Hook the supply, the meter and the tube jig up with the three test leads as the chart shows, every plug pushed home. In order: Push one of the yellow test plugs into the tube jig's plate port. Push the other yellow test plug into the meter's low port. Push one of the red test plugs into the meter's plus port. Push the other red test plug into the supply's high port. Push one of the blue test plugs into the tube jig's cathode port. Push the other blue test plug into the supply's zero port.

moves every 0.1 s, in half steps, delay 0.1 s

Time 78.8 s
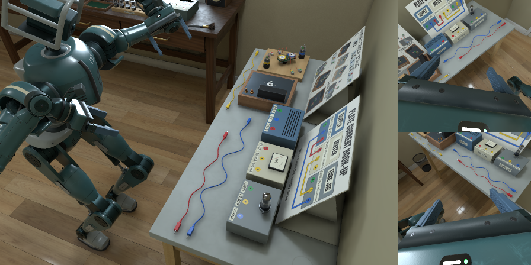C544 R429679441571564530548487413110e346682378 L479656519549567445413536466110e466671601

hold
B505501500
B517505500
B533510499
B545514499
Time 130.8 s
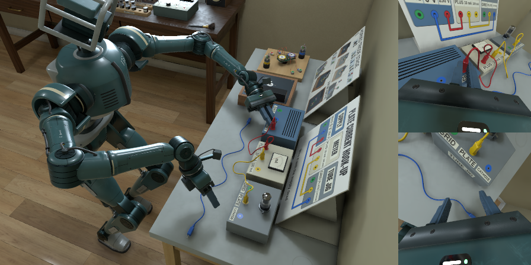C544 R506724400540590484544466417066e417662383 L569719483540539417410500457011e501691587

L499532505506500503500
L499536505
L500540507
L498536508507500505500
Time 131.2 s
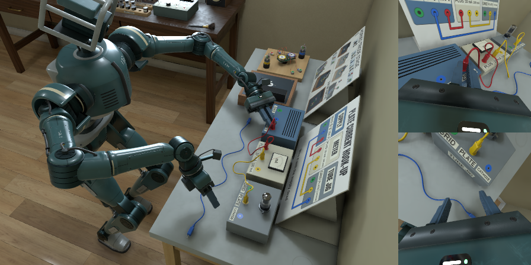C544 R506724400540590484544466417066e417662383 L569720483540538417410501457011e500691587

L498542508
L498546508510500506500
L503504501501500502500
L503504501501500502500
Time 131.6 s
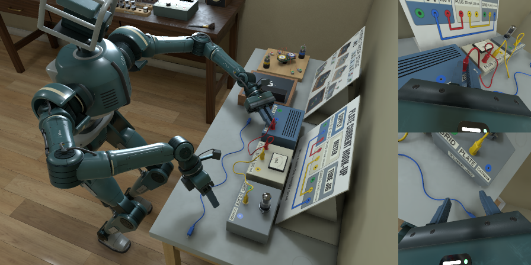C544 R506724400540590484544466417066e417662383 L569720483541537417410501457011e500692587

hold
hold
hold
hold
L500500500500500500500
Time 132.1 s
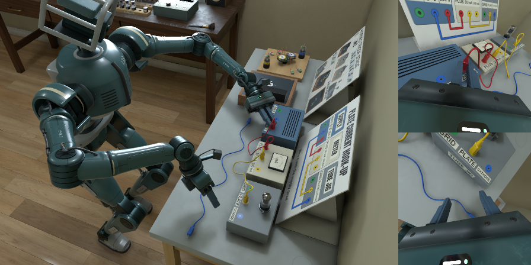C544 R506724400540590484544466417066e417662383 L569720483540538416410500457011e500692587

hold
hold
hold
L500500500500500500515
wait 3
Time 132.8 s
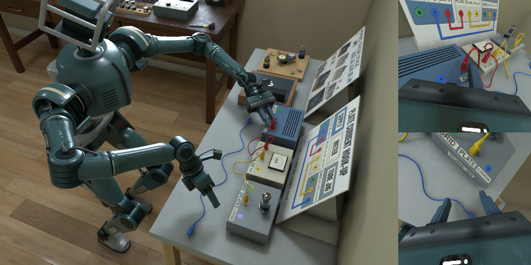C544 R506724400539591484544466417066e417662383 L569720483540538416410500457023e500692587

L501500502
R496500498499498505500 L500498507
R492500493495494512500 L493496516
R484500488493488520500 L484490528503500501500
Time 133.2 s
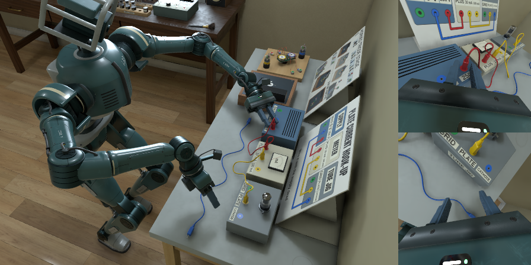C544 R506724400538591484545467417066e417662383 L569720484540538416410500457026e500692588

R478500485488484528500 L475484537506500503500
R472498479483480535500 L466480545513500506500
R471498478478476538500 L454482548519502510500
R470498476476474539500 L444482547530502515500
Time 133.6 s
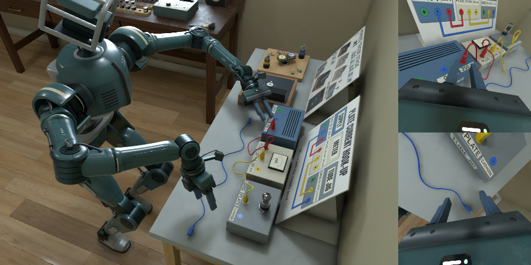C544 R502724397523595480559470425066e420660385 L564717491539542418410500457026e497687595

R470500476475474537500 L437484543537502520500
R473508474475478533500 L436484542543500522500
R477520476476480526500 L436484542545498522500
R482538481481484518500 L439484542545496522500
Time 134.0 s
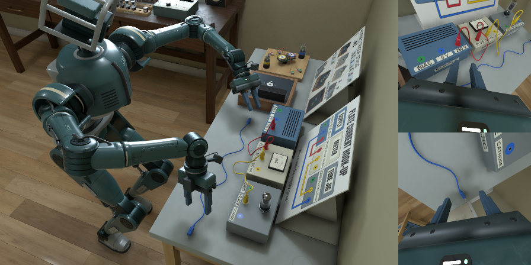C544 R495724391502594466578478442066e426658389 L552714501532565431410500457026e494678602

R486548485486488513500 L444484539542496520500
R493550488492494507500 L452486533535496517500
R497544490496496505500 L461488525527496514500
R498526497 L479492515517498509500
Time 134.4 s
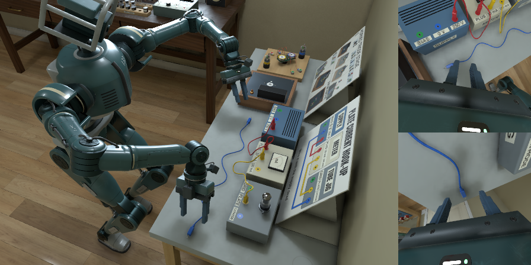C544 R492733388495590456585481452066e429661390 L540710509524586454411500454026e494671601

R499510498
hold
R500500500
R500500500500500500460
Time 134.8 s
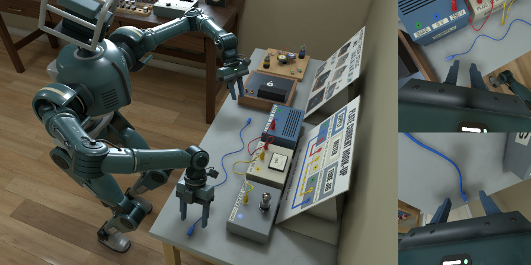C544 R492737387495589456586481453066e430662390 L537709511521590461411501454026e494669600

R498502497500498500460
R496504493500498500460
R495504491500498500500
R495504491500496500500
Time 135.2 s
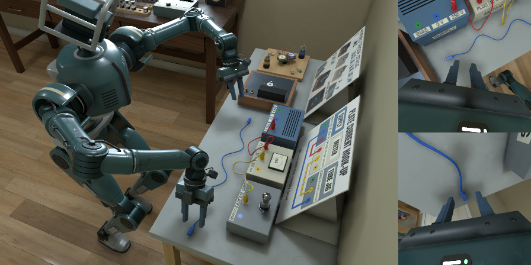C544 R492737387495589455586481453045e429663389 L537709511521590461411500454026e494669600

R495504491
R495504491502496499500
R495506491
R495506491499496498500
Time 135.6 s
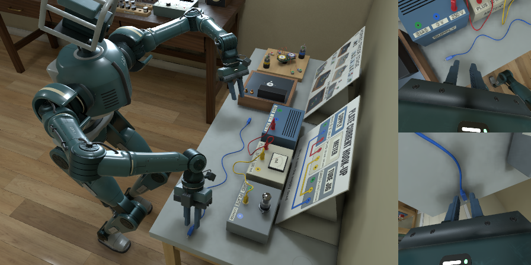C544 R491738385496590456588481455023e427663388 L537709511521590461411500454026e494669600

R497508495
R498508497
R499510498
R498510497
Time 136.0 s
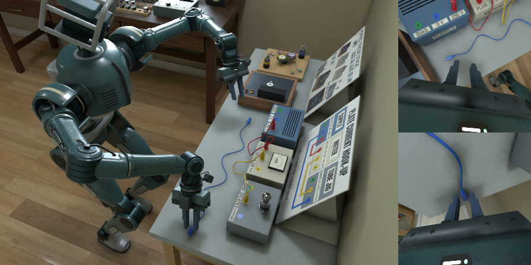C544 R490740384498589455588481457023e426664387 L537709511521590461411500454026e494669600

R497508495
R496506493
R496506493
R500500500
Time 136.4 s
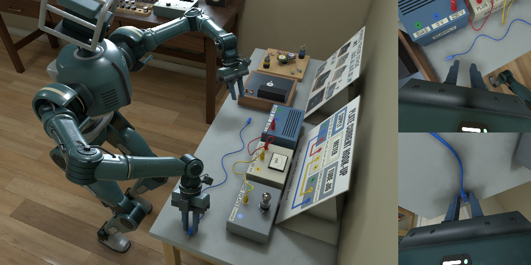C544 R489741383498589455588481457023e426664387 L537709511521590461411500454026e494669600

hold
hold
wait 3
R501500502500500500477
hold
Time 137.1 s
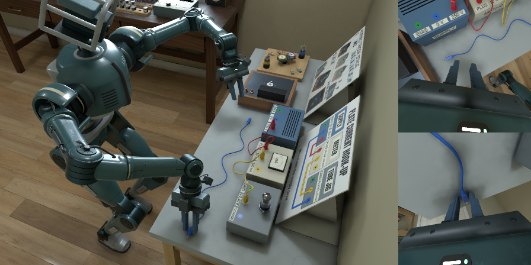C544 R489741383498589455588481457023e426664387 L537709511521590461411500454026e494669600

hold
hold
hold
hold
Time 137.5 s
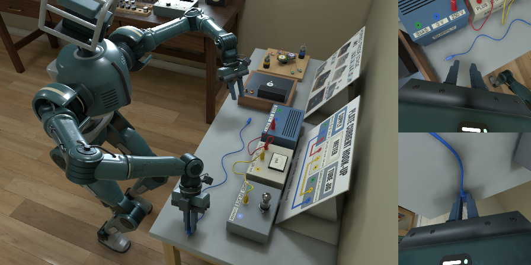C544 R490741383498589455588481457011e426664387 L537709511521590461411500454026e494669600

R499494498502500499500
R500484500506502499500
R501466502510504497500
R502454503513506495500
R506450506521510492500
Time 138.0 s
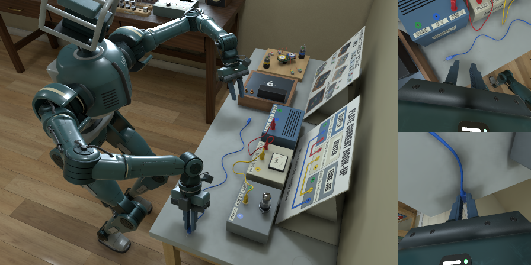C544 R490738383498591459587481455011e424663386 L537709511521590461411500454026e494669600

R510452510528514488500
R514464513535516484500
R518474515539518480500
R519482517540522477500
